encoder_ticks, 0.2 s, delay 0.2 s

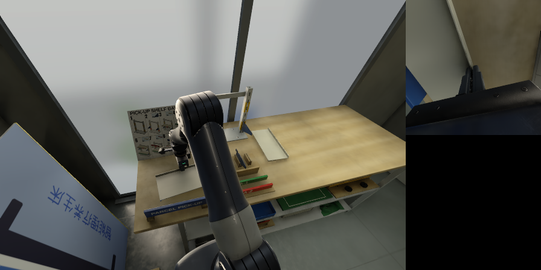R joints -6 51 83 1 46 94, 545 54 78, 0 1 -100, 100 1 0, 3. Torso joints 578. Base. Camera 20 126 783, 70 -25 -67, -33 -94 0
1980,2630,2990,2060,2569,3123,3,578,0,0,2048

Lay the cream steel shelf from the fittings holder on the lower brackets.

2065,2581,2958,2064,2659,2740,0,578,0,0,2048
